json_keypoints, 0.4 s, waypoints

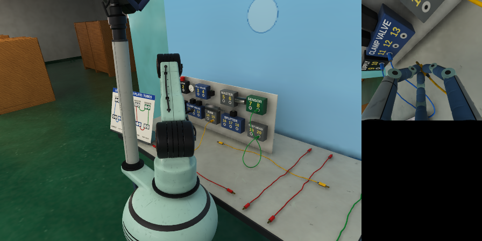R 486 510 98, 71 25 -66, -60 -28 -75, 6, tips 0 -12 147, 11 4 145, -9 3 145. Base. Camera -413 -542 738, 57 71 -41, 76 -65 -7
{"arm": {"points": [400.5, 480.1, 177.5, 493.3, 513.5, 107.9, 477.8, 506.3, 88.6], "thumb": [0.0, -11.6, 146.6], "index": [10.7, 3.6, 145.0], "middle": [-9.5, 2.9, 145.2]}, "base": [0.0, 0.0, 0.000]}

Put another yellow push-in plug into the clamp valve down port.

{"arm": {"points": [435.8, 510.5, 205.7, 529.1, 518.3, 130.1, 515.4, 516.3, 115.6], "thumb": [0.0, -11.4, 147.1], "index": [2.5, 3.1, 141.5], "middle": [-0.7, 2.3, 141.4]}}
